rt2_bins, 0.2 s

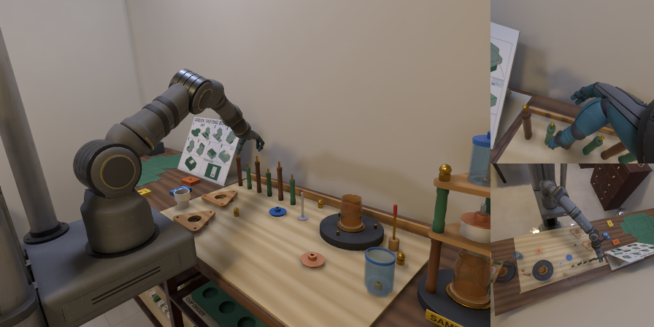R 658 275 187, 11 46 -88, 97 -23 0, 75, tips 13 -5 105, 18 83 105, 3 83 105. Base. Camera -94 -618 492, 60 74 -30, 76 -65 -8

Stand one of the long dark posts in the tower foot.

0 127 146 129 133 127 128 16 128 128 128 128 128 128 128 128 128 128 128 128
